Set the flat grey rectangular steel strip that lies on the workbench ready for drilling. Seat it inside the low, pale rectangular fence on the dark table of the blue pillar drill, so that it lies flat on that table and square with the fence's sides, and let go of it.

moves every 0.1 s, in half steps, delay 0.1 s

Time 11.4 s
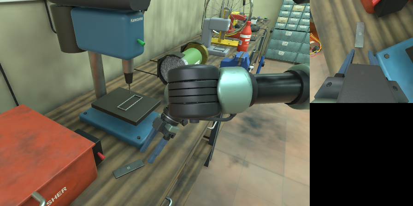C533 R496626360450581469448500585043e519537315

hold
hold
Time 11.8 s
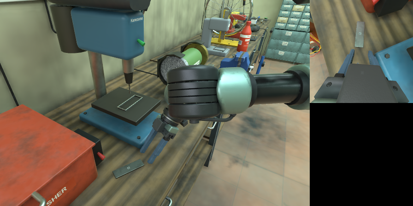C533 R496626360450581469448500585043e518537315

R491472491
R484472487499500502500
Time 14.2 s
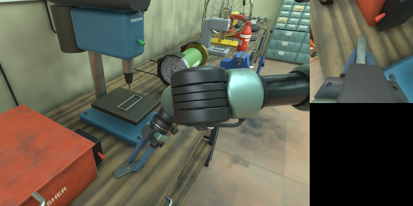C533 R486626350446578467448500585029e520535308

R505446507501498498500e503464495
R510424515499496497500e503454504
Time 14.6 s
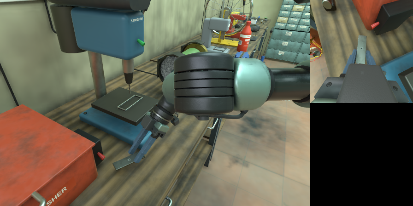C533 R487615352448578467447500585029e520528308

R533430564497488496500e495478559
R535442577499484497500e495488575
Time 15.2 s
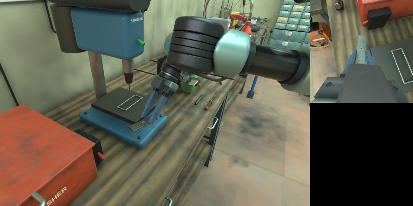C533 R498595376457580458434504575029e520521331

R504486599503482502500e529500603
R484492599503480502500e537508606
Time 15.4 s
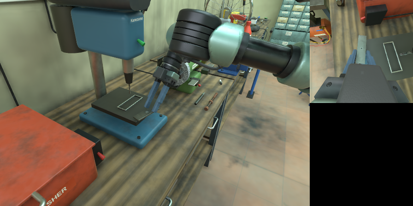C533 R500593387459580456430503571029e522521342

R466496586504480505500e538524592
R451504560504482505500e532534573
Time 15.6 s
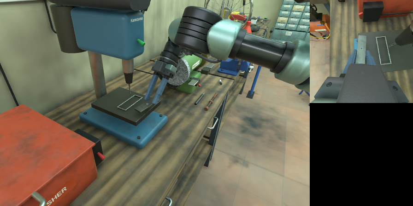C533 R498592398463580454424502565029e526522354

R441506540503484504500e536536563
R441508524502486501500
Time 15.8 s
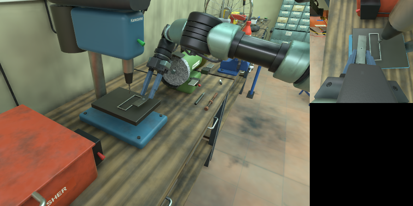C533 R493592405465581452419501559029e530525363

R448508512501490503500
R461506501501494503500
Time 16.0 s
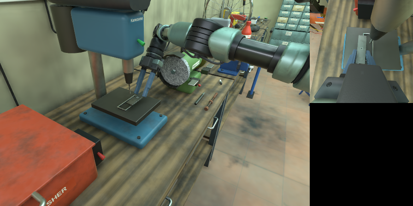C533 R487593408468581450416500554029e534530370

R474502497
hold
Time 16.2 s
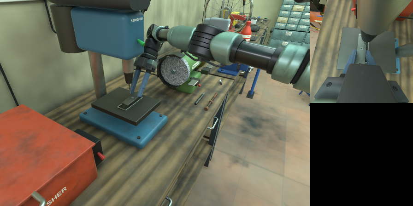C533 R483594408469581450414499552029e537533374

R497500498
hold
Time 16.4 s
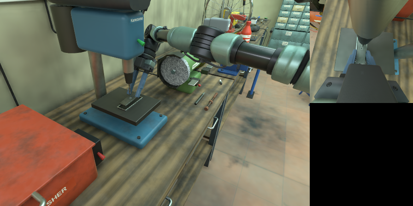C533 R482594408469581450414499552029e538534375

hold
hold
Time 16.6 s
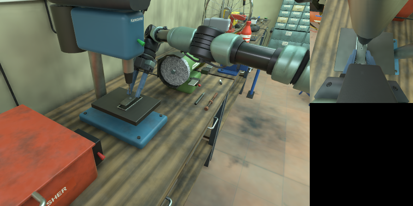C533 R482594408469581450415499552029e538534374

R498508499499498502500
R498516499
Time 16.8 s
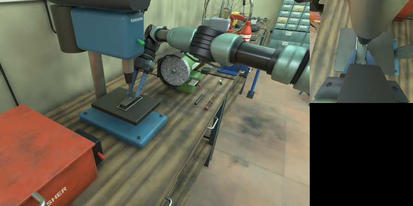C533 R482594408469581450415499552029e538534374

R498518499
R500512500
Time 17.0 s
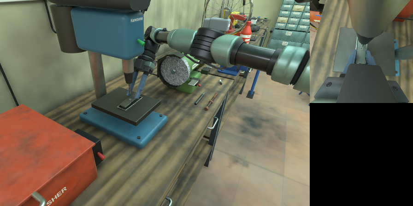C533 R481596408469580449414499551029e538535375

R500504500502500501500
hold
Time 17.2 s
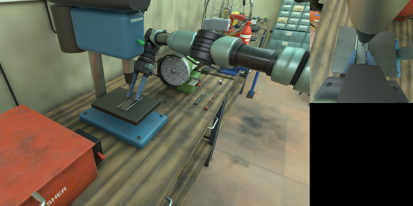C533 R481597408469580449414499551029e538536375

hold
hold
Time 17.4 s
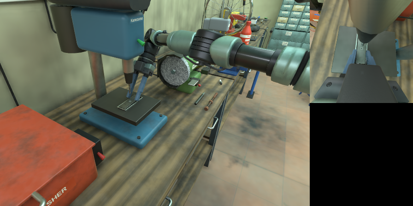C533 R481597408468581450414498551029e538536375

hold
R500500500500500500540
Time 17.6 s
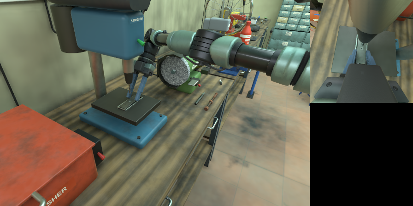C533 R481597408468581450414498551029e538536375

R500500500500500500540
R502500501500500500540
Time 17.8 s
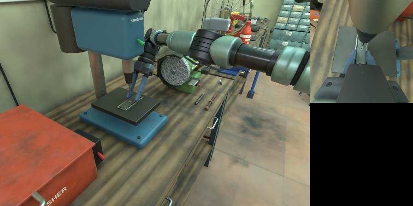C533 R481597408468581450414498551036e538536375

R502500501500500500530
R500500500
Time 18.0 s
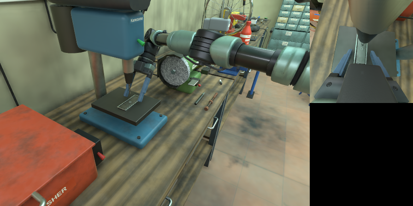C533 R481597408468581450414498551065e538536375

hold
R505492503
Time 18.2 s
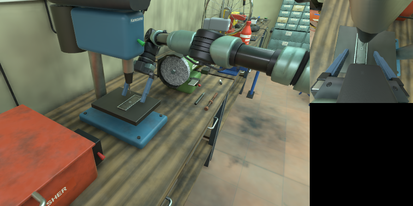C533 R481597408468581450414498551080e538535375

R516476509497504501500
R531462515497512501500
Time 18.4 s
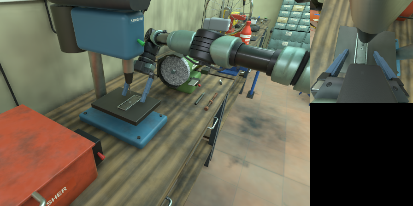C533 R482597408468581450414498551080e538535374

R547456515497520501500
R559458510496526500500e479444461
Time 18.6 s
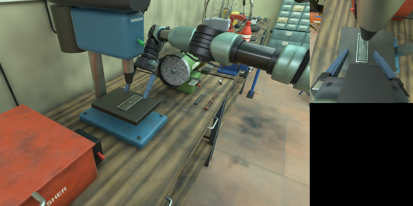C533 R485593410466580450416498555080e536532373

R565466502496530500500e482442462
R567476491496532500500
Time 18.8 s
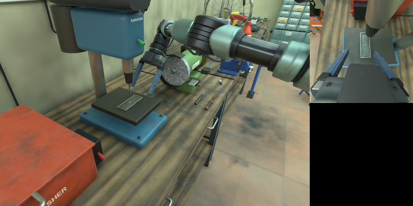C533 R491588411461579453422499563080e534525369

R566488480497532498500
R564496472498532499500
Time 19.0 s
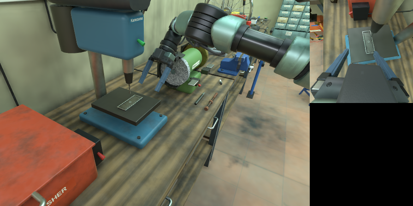C533 R498585410455578457431499572080e532520364

R561498468500530500500
R556498469500526500500
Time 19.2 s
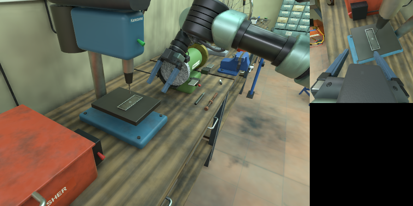C533 R506584407450578463440500580080e529516359

R547500474498520499500e496478475
R532500484498512499500
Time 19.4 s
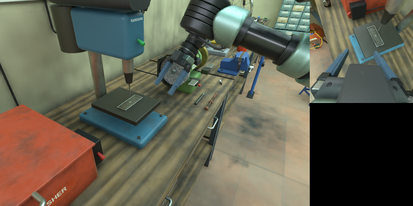C533 R512584404446578469449499586080e528513354

R514500492
R503500499500502500500
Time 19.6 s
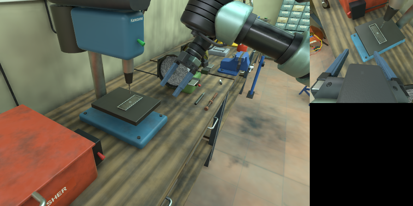C533 R516584402444578471454500589080e528511352

hold
hold
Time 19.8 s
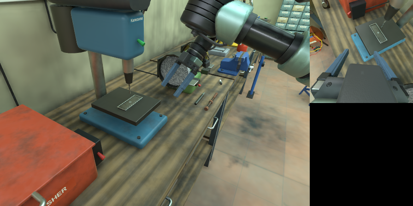C533 R516584402444578472454500589080e528511352

hold
hold
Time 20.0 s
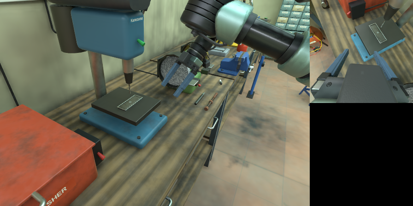C533 R516584402444578472455500589080e528511352

hold
hold
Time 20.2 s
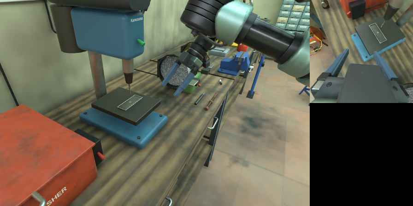C533 R516584402444578472454500589080e528511352

hold
hold
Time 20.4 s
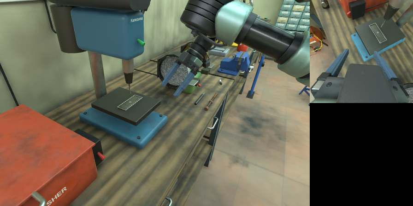C533 R516584402444578472454500589080e528511352

hold
hold
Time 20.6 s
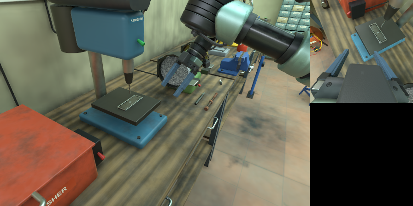C533 R516584402444578472454500589080e528511352

hold
hold
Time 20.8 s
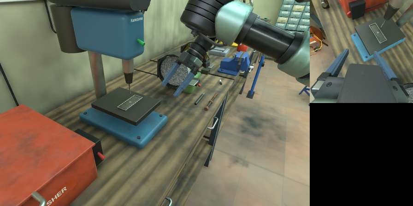C533 R516584402444578472454500589080e528511352

hold
hold
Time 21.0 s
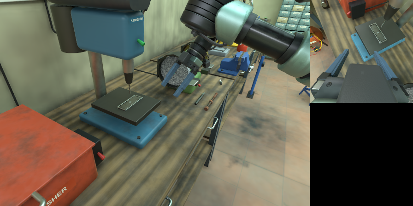C533 R516584402444578472454500589080e528511352

done
